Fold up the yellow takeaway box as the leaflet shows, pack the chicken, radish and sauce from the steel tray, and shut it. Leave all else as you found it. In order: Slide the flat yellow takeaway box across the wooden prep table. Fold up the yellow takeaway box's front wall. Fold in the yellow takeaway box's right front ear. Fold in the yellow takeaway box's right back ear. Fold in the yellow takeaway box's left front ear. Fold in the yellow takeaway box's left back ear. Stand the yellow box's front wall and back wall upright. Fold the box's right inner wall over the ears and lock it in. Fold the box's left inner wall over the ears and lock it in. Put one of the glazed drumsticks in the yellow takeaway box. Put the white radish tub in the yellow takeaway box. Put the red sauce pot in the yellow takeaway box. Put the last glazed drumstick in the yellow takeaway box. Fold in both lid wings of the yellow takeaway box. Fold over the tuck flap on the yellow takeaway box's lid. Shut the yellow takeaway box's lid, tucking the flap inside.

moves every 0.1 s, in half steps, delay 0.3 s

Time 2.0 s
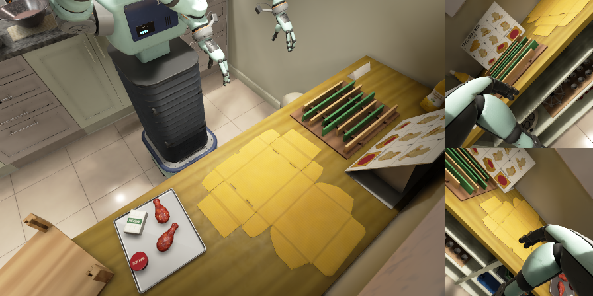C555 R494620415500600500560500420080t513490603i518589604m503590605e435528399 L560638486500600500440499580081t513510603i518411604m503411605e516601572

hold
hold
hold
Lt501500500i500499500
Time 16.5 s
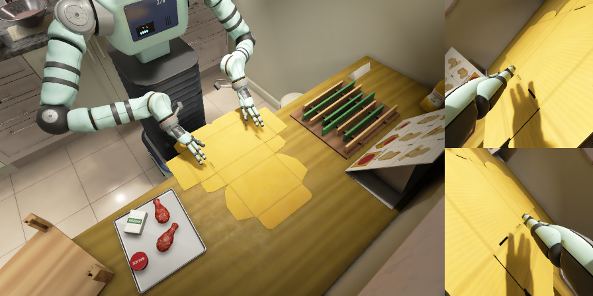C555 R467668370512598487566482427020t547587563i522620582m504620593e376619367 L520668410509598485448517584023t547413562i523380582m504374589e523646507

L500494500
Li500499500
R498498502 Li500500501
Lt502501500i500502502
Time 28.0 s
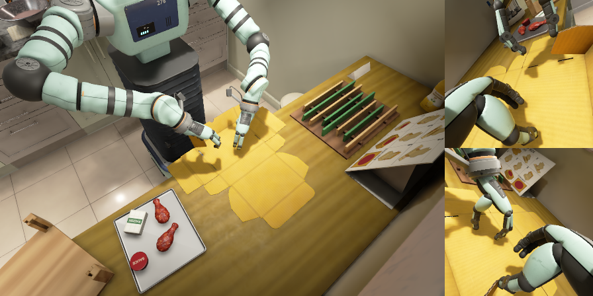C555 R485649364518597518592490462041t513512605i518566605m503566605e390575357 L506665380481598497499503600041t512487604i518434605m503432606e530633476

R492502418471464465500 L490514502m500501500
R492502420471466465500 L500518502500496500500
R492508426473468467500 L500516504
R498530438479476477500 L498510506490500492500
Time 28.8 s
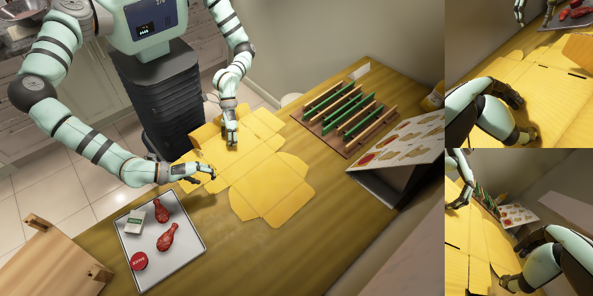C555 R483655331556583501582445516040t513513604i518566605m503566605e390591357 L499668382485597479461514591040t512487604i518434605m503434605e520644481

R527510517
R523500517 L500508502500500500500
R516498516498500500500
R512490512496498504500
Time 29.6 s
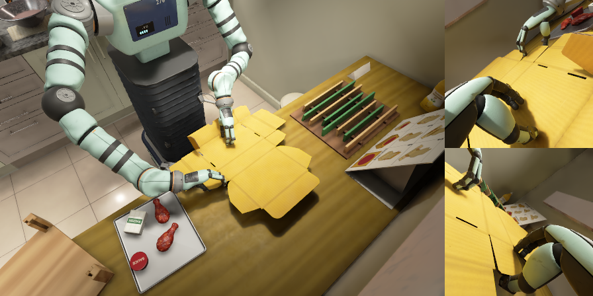C555 R491662333554584499582447520041t512512604i518566605m503566605e398596359 L499668382493595468463527589040t513487605i518434605m503435605e518646486

R539476535477492527500t502504501 L504508498514500512500
R539484533479494525500t502504501 L504508496518500513500
R537490531483496521500t502504500 L504510496518500511500
R537496531486498514500 L502510498516500512500
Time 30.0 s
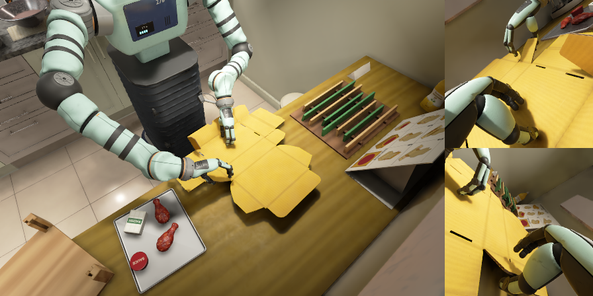C555 R497657339539591489588466533041t512512605i518566605m503566605e406583359 L499668382489596473461521590040t513487604i518434605m503435605e519645484

R537502529492498508500 L502510498516500512500m500497502
R533510527 L502512500512502508500
R531516525 L500512502504502504500
R527524523t501501499 Lm499497502
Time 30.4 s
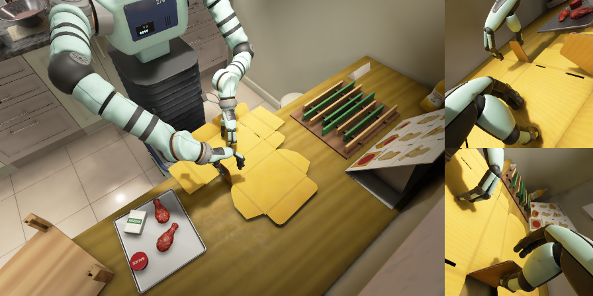C555 R504656344530593480590479538039t513514605i518566605m503566605e414577361 L499668381482597484460508591040t513487604i518434605m504435604e519644480

R523528519
R514526514498500500500t500501500 Lt498501500m499496502
R508520508
R504510502
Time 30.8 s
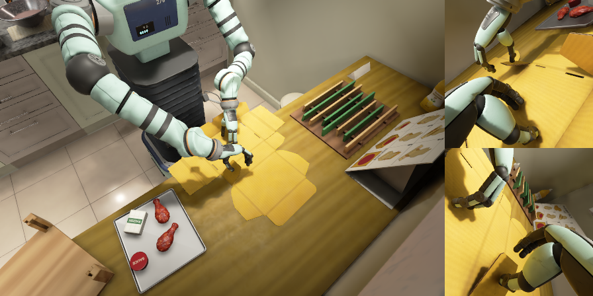C555 R511662350529594480590480538039t513514604i518566605m503566605e422581365 L499668381479597486461504592040t514487604i518434605m504435605e520643479

Rt501500500 Lm499496502
Rt500500499
Rt500499500 L500512500
R500498500 L500510500m500496503
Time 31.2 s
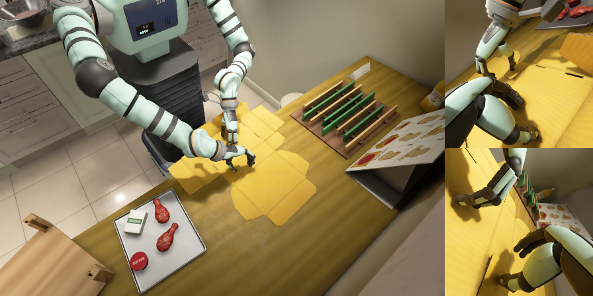C555 R512665351529593479590481538039t513514604i518566605m503566605e424584366 L499668381479597486461505592040t513487604i518434605m503435605e520643479

R498488500 L500502502m500495503e504494498
R496474500 L500488502e508492496
R498458508 L498464502500500500500
R497448520502502500500 L498442506t500499500m500499499
R497448540506508502500 L505440518498502500500t501499500m500503498
R496462554512518502500 L509450532498504500500
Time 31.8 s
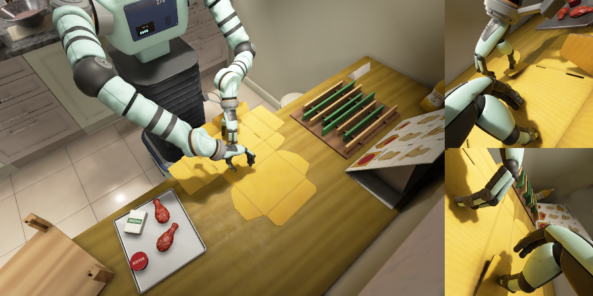C555 R512663351529593479590480538040t513513604i518566605m503566605e423582365 L499667381479597487461504592042t512488604i518434605m503432607e521642478

R490486554520530503500 L517466550498506500500
R481506547526542505500 L524480559496508500500m500501499
R477516545530548505500 L526486563496508500500
R473516543532548505500 L526486567498508500500
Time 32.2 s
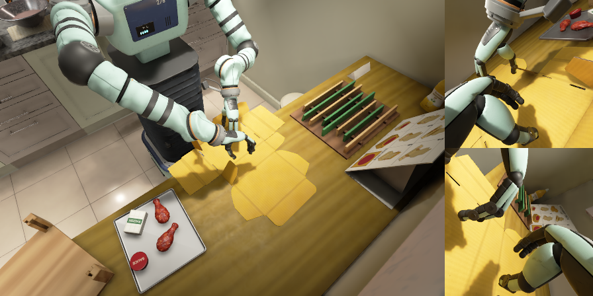C555 R511653360526595483594479527040t513513605i518566605m503566605e420571364 L501654386479597486462506592041t513487604i518434605m503433606e525640482

R473516543530548505500 L524486567498508500500
R475516543530548505500 L524488567498508500500
R475518543530548505500 L524494567498508500500
R475518539530546505500e492534498 L524502563498506500500
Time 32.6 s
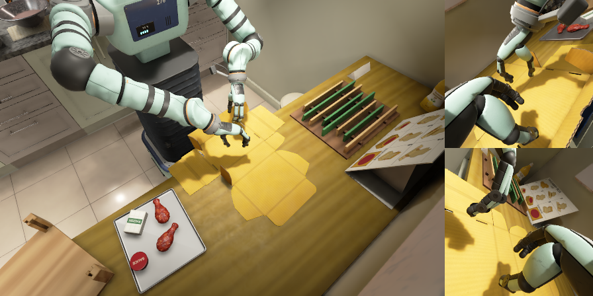C555 R506656370518598498597482487040t513513605i518566605m503566605e414578361 L507651401479596484468509594040t513487604i518434605m503434605e531639497

R479522531524536503500e498530500 L520514557498504500500
R485526522516526502500 L513524550
R490528512508514502500 L509522534
R496530504 L505516520
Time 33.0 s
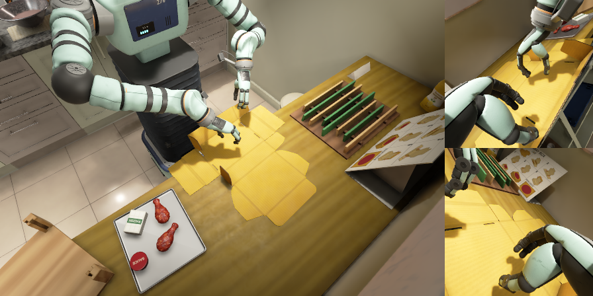C555 R501661379516598514587493451040t513513605i518566605m503566605e412585361 L512651415478596483473511596040t513487604i518434605m503434605e534636514

R498526500 L500508508
R498516500 L498502502
R496514502
Rt499500500
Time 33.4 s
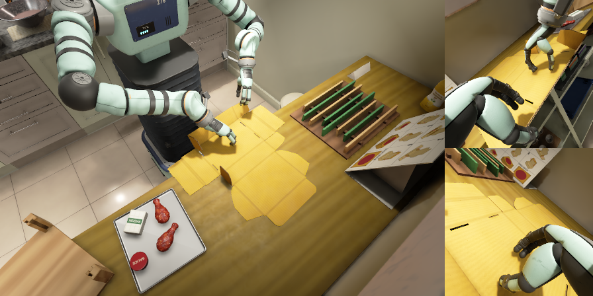C555 R500667381517597518582497443040t513513605i518566605m503565605e412591361 L514656421478596483473511596040t513487604i518434605m503434605e533636521

Rm500500501
Rm500500502
hold
hold
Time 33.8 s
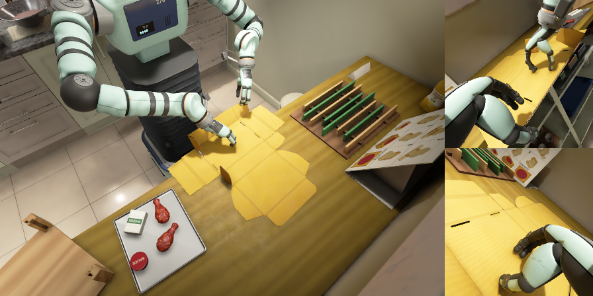C555 R499668381517597518582496443039t513513604i518566605m504566604e412591361 L514656422478596483473511596040t513487604i518434605m503434605e532637521

L500498498
Rm499501502
Rt498500500 L500498498
hold
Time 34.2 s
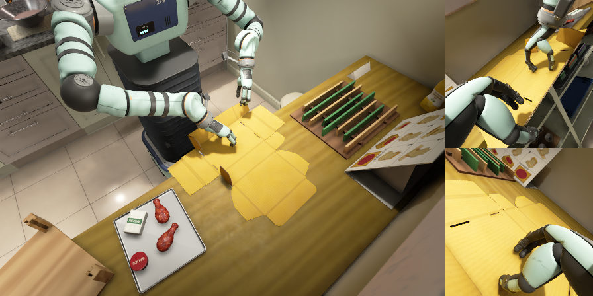C555 R500668381517597517582496443040t513513604i518566605m504565605e412591361 L514656422478596483473511596040t513487604i518434605m503434605e532637521

hold
L502510496
L506522490
L515526480
Rt498500501m500502503 L525526467
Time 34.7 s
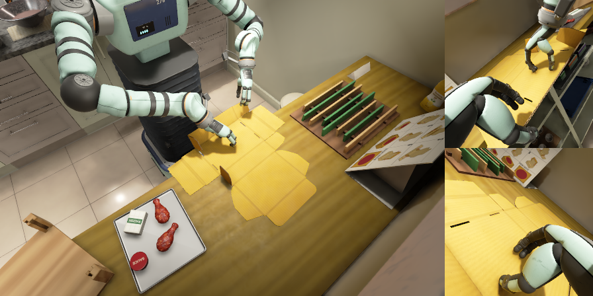C555 R500667381517597517582496443040t513513604i518566605m503565605e412591361 L514656421478596483473511596040t513487604i518434605m503434605e532637521

L527514463
L527498463
L527488461
Rt498500500 L523486461
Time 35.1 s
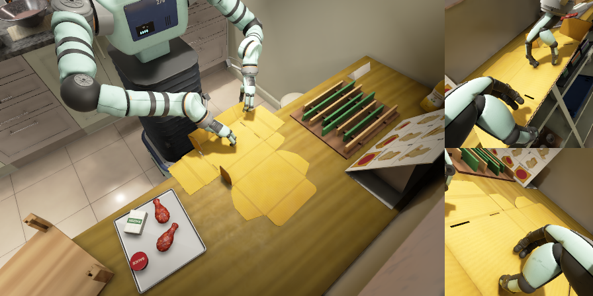C555 R500667381517597517582496443039t513513605i518566605m503565605e412591361 L518663416477596483473511596040t513487604i518434605m503434605e532638516

L513488460
Rm499503501 L507490456
Rt497500499 L497492456t499498500
Rm499504501 L487492458
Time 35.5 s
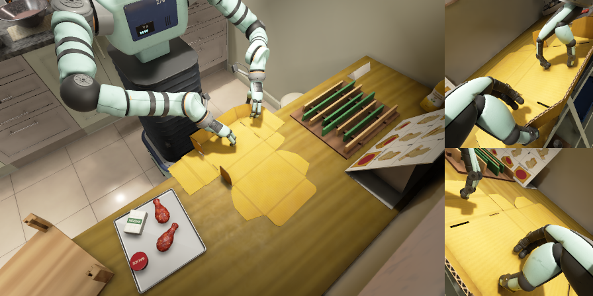C555 R500667381517597517582495443039t513513605i518566605m504565606e412591361 L523661409478596483473511596041t513488605i518434605m503434605e534637510

L479492463
R498514500 L471492467502500500500t500497500
Rm500503502 L463494473
Rm500504502 L457498481502500500500t501497500
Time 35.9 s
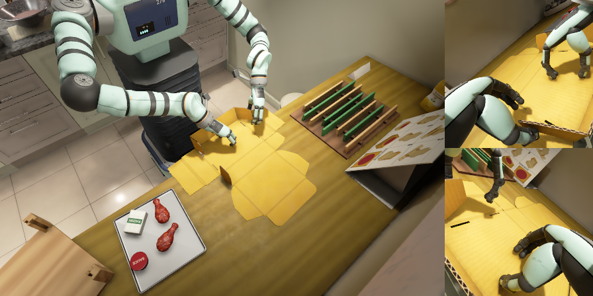C555 R500667381517597517582496443040t513513604i518566605m503565605e412591361 L522659398478596483473511596042t512488605i518434605m503434605e534637498

L456500489506500502500
L456504497508500502500t502498500
L458506503510500504500
Rt497501500 L460510509510500504500
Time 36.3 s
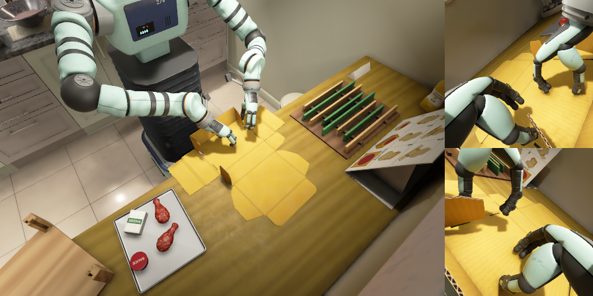C555 R500667381517597517582496443040t513513604i518566605m503565605e412591361 L515659393478596485473509596040t511487605i518434605m503434605e532638493

L468510511506500502500t502500500
Rm500505502 L478508509504500502500t502501500
L490502504t502502500
hold
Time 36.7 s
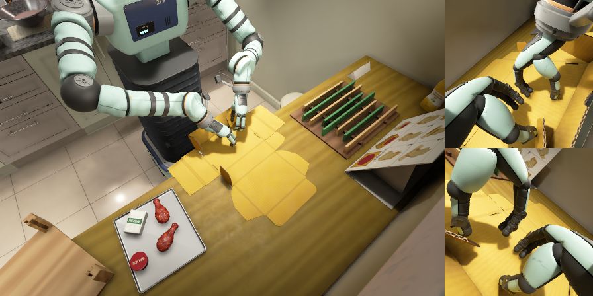C555 R500667381517597517582496443040t513513604i518566605m503565605e412591361 L505661394476597492473501596038t512485604i518434605m503434605e529640489

Rt497501501 L500498500t501503500
Lt500503500
hold
Rt497501500m500505503
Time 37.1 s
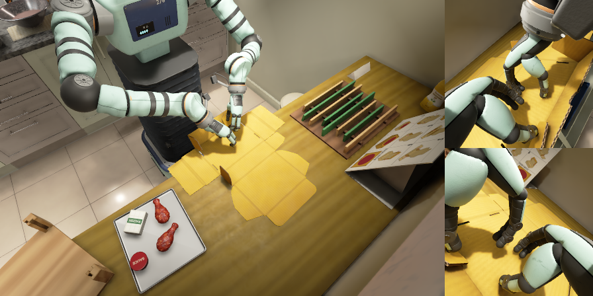C555 R500667381517597517582496443040t513513604i518566605m503565605e412591361 L503662395475597493473500596039t514485604i518434605m503434605e528640489

hold
L508494496t499502500
Rm500506502 L518486491
Rt497500499 L530466491
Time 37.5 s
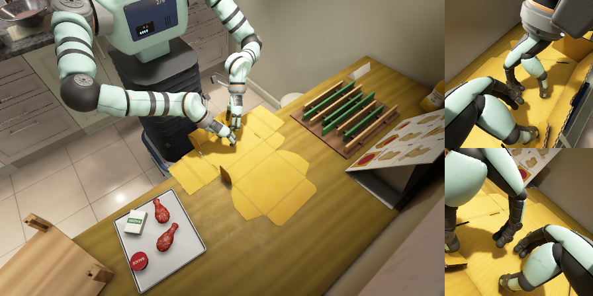C555 R500667381517597517582496443039t513513605i518566605m504565605e412591361 L503662395475597493473500596040t514487604i518434605m503434605e528640489

L542446493t499501500
L554444494492508494500t499500500
L564456496480518489500t500499500e521482523
Rt496501500 L572474496470526485500
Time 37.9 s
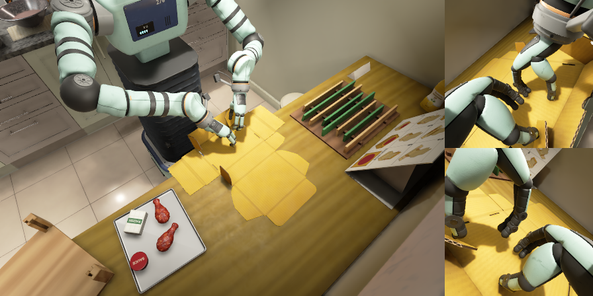C555 R499667381517597517582496443039t513513605i518566605m504565605e412591361 L508656394475597493473500596041t513488604i518434605m503434605e533636487

L578490494463532481500
Rm499507502 L582500492461534479500
L584502489459534479500
R496514502494498496500 L584502489459534479500e502500512
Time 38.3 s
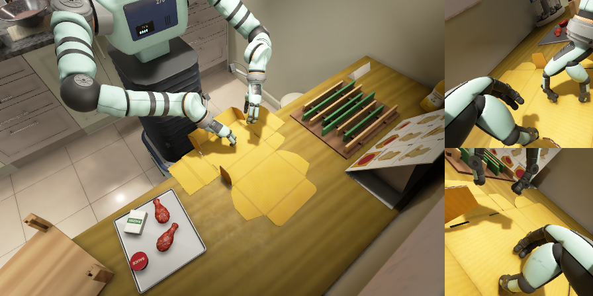C555 R500667381517597517582496443039t513513604i518566605m504565605e412591362 L523649392482596480489519598041t512488604i518434605m503434605e537633495

R494514504484498486500 L584504489461532477500e494508494
R494512504477498483500 L572524488467526481500
R494512502475500483500 L556548484480518489500
R496510500482500487500 L531560481490508492500
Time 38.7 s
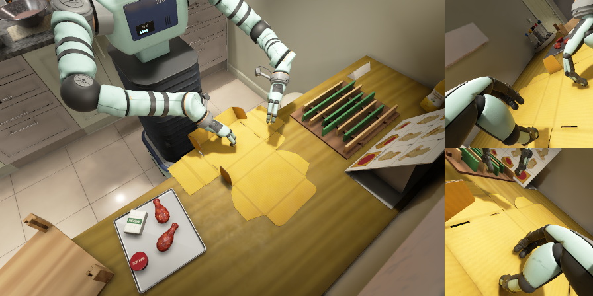C555 R499667382520597513582491443039t513514604i518566605m503566605e410594361 L542649390487589456519546587041t513487604i518434605m503434605e538633498

Rt496499500m500503501 L511558478
Rm500502501 L493540478500500498500
L479516479
Rm500501501 L477504481
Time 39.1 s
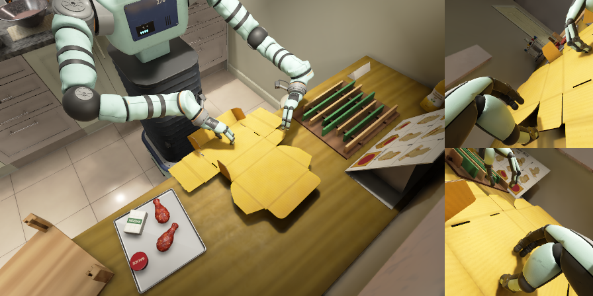C555 R499668382530595499580474446040t513514604i518566605m503568606e407601362 L553659386488582445532556577041t513487604i518434605m503434605e533636489

L482500485
Rt496498500m500500501 L486494488502502496500
L486486490504504492500
R500510496504498504500m501500500 L480476487510508486500
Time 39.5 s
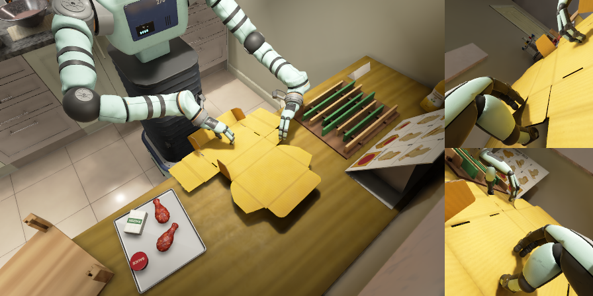C555 R499668382531595499580474446040t513514604i518566605m503568606e407601362 L549663381488582445532556577041t512487604i518434605m503434605e531637486

R500510496512498508500m501500500e512482500 L471468481515510480500t502496500
R500510494516500512500t497499500m501499500 L467470475519510475500
R500512494518500513500t498499500 L463476471521508471500t503494500
R500514496518500513500m500499500 L461482469521506473500
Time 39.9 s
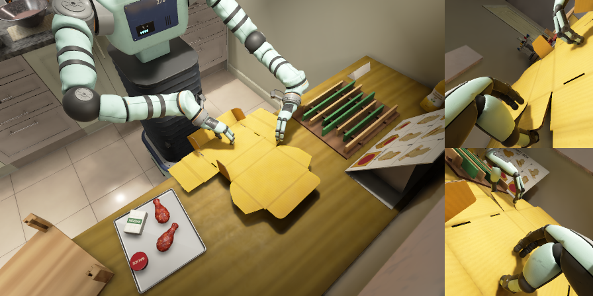C555 R499667382529596500580475446041t512513604i518566605m503567606e407600362 L547661379492585448538551577044t511491604i518434605m503434605e532635485

R500514496516498512500 L461488469517506477500
R498514498512498508500m499498501 L463494469512504484500
R498514500506500504500 L463500471508502490500
Rt498499501 L463506473t501498501
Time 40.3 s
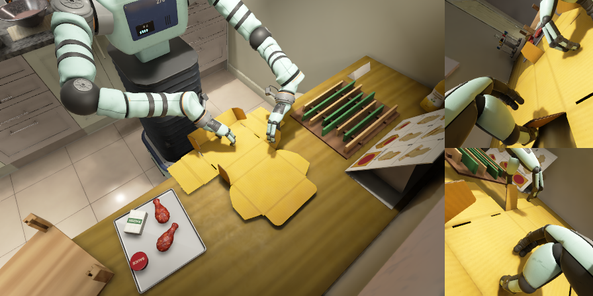C555 R499667381521597513582490443041t512513604i518566605m504567605e411594361 L540656374507592462551529581040t513487604i518434605m503434605e536628479

Rm499498502 L467514473502500498500
Rt499500501 L471524477
Rt499500500m499498501 L475530481
L482528485
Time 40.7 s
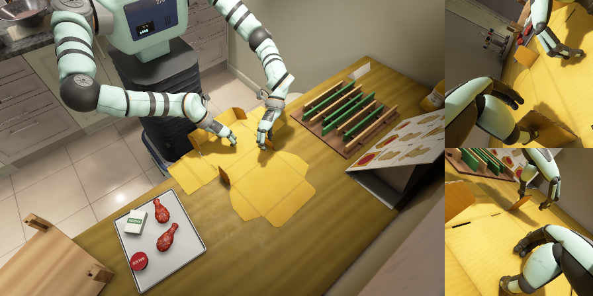C555 R500667381517597518582496443041t512512604i518566605m504566605e412591361 L532657368514594468555520581040t513487604i518434605m503434605e534626471

L488522490t500499499
Rt500501500 L494512496
hold
hold
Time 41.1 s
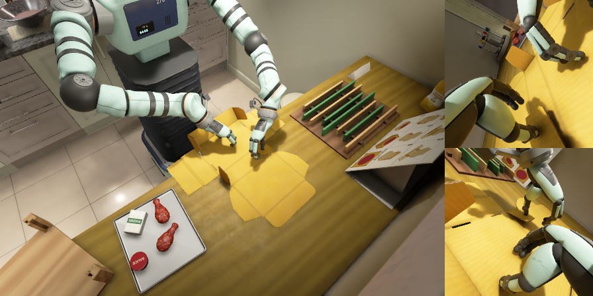C555 R500667381517597518582496443041t512512605i518566605m504566605e412591361 L527664363515594468555519581039t513486605i518434605m503434605e529628467

Rm499497501 Lt500501500
hold
L500500500
Rm499497500
Rt501502500 Lt500502500
hold
Rm498496500
Lt500501500i500501500m500501500
L504490504t500496500i500507500m500506500
L506478506500502500500i500505500m500510500
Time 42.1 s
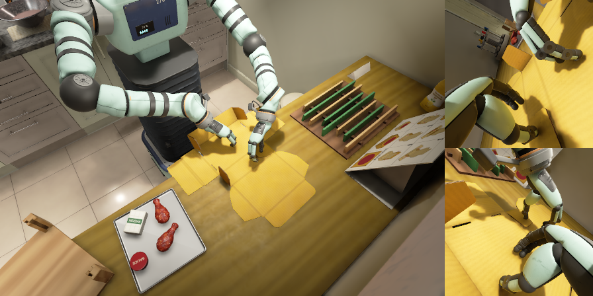C555 R500667381517597518582496444041t512512605i518566605m504567605e412591361 L526665363515594468555519581039t513486604i518434605m503434605e529628466

L516466514i500505500m500505500
L527460523t500496500i500505500m500505500
Rt502503500 L535468531502504500500
R496514502 L541482535504510500500t500497500
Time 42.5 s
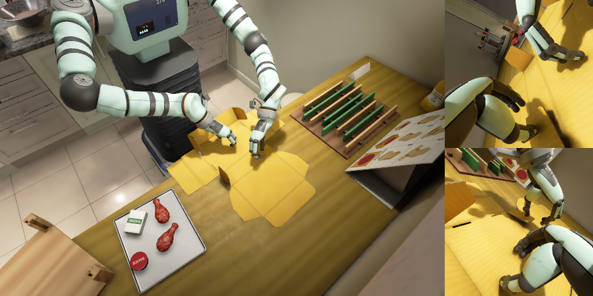C555 R500667381517597518582496444041t512512605i518566605m503566605e412591361 L528662364515594468556519581030t513483604i518440605m503441605e530627467

R496500502 L535498531512520498500t500496500
R496480502m500496501 L525510525522532495500i500503500m500501500
R496448502500502500500t501500500m500497500e500460496 L515508520522532495500t500501500i500501500
R496422506498506498500t499499500m501501500e502442496 L506504516518526495500t500499500i500499500m500499500
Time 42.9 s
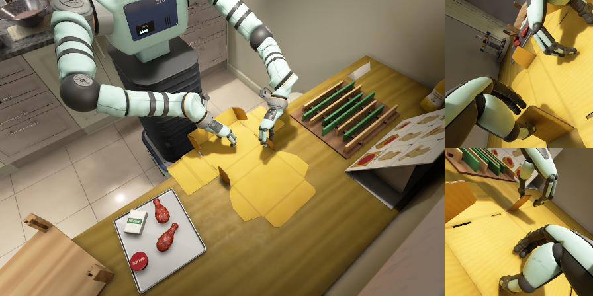C555 R499667381517597518582496444040t512513605i518566605m503566605e412591361 L536657371513594470560517578023t513480604i518444605m503444605e536624472

R497430522492516494500m501503500 L500502512510516498500i500499500m500499500
R495454536486530490500t499499500m501503500 L498500506
R497474544484540488500
R497484548482544487500
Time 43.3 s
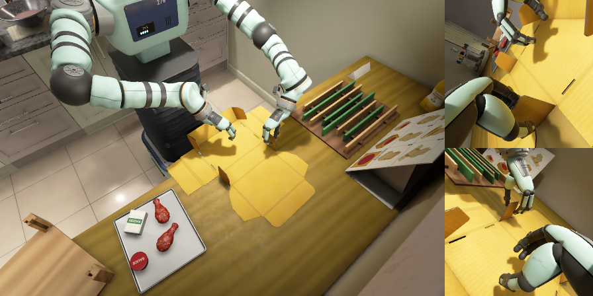C555 R499655383520597514578493438038t513514605i518566605m503564606e411582360 L539659375511598481577504564021t513478604i518444605m503444605e537618467

R498488552480546485500e561566536
R498488554477548483500e558600550
R498492558478544485500e542636567
R498498562482538487500e515678596
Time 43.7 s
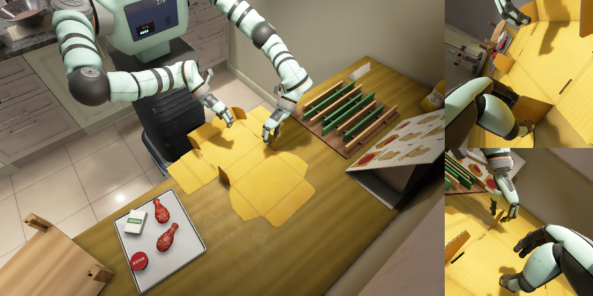C555 R499650392531595493553476419039t513514605i518566605m504566606e421591365 L539660375511598481577504564020t513477604i518445605m503444605e537618467

R494506552488528490500e493662598
R487514540492516494500e488602576
R491514526e493548540
R494506512e498514512
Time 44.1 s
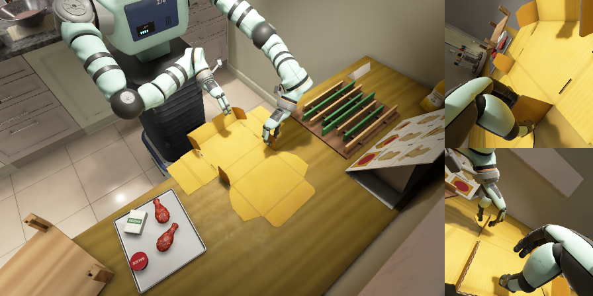C555 R499649403535590473528463412039t513514605i518566605m504566606e426617378 L539660375511598481577504564020t513477604i518445605m503444605e537618467

hold
hold
hold
hold
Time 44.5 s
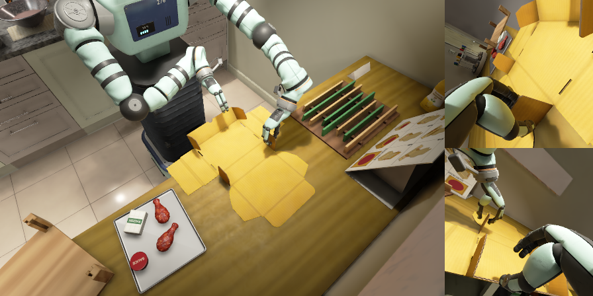C555 R498651407535588469523460411039t513514605i518566605m504566606e424632389 L539660375511598481577504564020t513477604i518445605m503444605e537618467

hold
R496498502 L496496502
hold
R496498500 L496496502
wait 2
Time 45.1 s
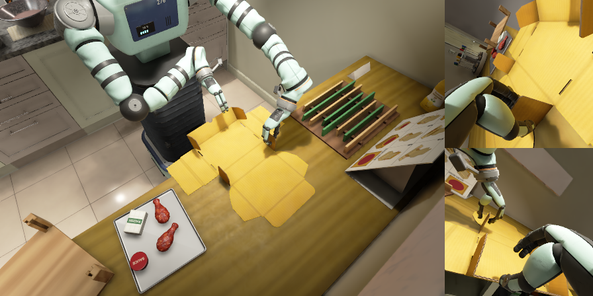C555 R497651407535588469523460411039t513514605i518566605m504566606e424632389 L539659375511598481577504564020t513477604i518445605m503444605e537618467

R498512500t500504500i500496500m500496500 L496498502502500500500t499497500i500504500m500504500
R500526500502500502500t500503500i500498500m500498500e494504502 L496500504t499496500i500505500m500505500
R502530496t501509499i500494499m500497499e492508504 Lt500496500i500505500m500505500
R504526492502500500500t500501500i500499500m500499500e496502498 L498500502t500496500i500506500m500505500
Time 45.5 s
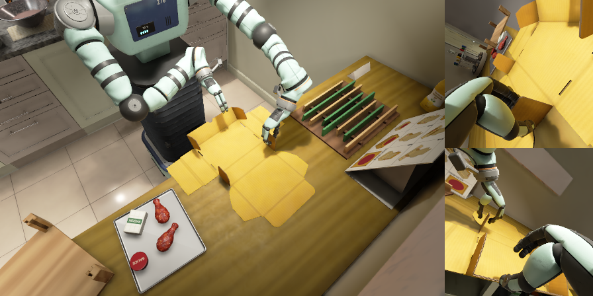C555 R497653407535588469523460411038t513514605i518565605m504565606e424632389 L539660375511598482577504564019t513477604i518445605m503445605e537618467

R506516492502500500500t500506499i500495499m500497499e498498496 Lt500496500i500505500m500505500
R506508492504500500500t500507499i500495500m500496500e500496496 L496500500t500496500i500506500m500505500
R504504492506500500500t500508498i500494499m500496499e498496494 Lt500496500i500506500m500505500
R504502492506500502500t500496501i500502501m500500501e498498494 L496498502t500496500m500505500
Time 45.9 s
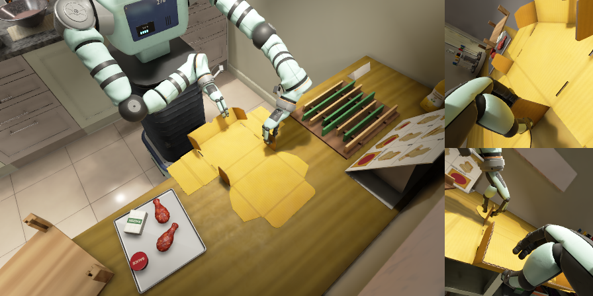C555 R499659405534589470524461411029t513519604i518561605m504562605e423633390 L539660376510598482577503564007t513472604i518452606m503451605e537618467

R504498492506500502500t499493501e498500498 L494496504498502496500t500496500m500504500
R504496494508502502500t500492501e498502502 L492494508494502494500t500496498i500504498m500501499
R506492494510502502500t500497500m500501500 L490490510492502494500t501489496i499508497m500502498
R506492494512502502500e500502502 L486488512492504494500t502483493i499512495m501504497
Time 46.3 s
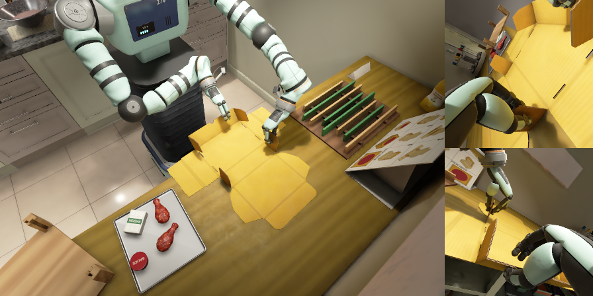C555 R500660404533591474524465409024t513522604i518558605m504560605e422633389 L538661375511598482577503564000t513469605i518456606m503456606e537618467

R508492490512504504500t500502500 L484490514492504492500t502483493i499512495
R508492488514504504500 L482492517490504490500i498513494m500505497
R508494488514504502500t501503500 L480494517490504488500
R508494488514504502500t502504500 L480496517492502488500m500505498
